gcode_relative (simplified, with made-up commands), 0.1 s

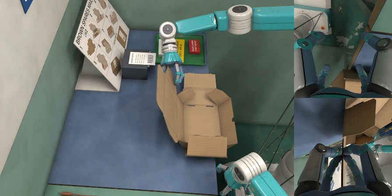R 597 -124 880, -18 82 -54, -42 44 80, 3, tips 0 -8 117, 8 0 117, 0 8 117, -9 0 118. L 389 240 810, 1 -27 -96, 61 76 -21, 93, tips 0 53 123, 53 0 123, 0 -53 123, -53 0 123. Base. Camera 641 736 1821, 5 -64 -77, -100 -7 0

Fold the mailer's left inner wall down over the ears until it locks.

T1 G91 G1 X0.0 Y0.0 Z0.0 A0.0 B0.0 C0.0 S0.0
T2 G91 G1 X-1.4 Y-1.2 Z-0.4 A0.0 B0.0 C0.3 S92.9
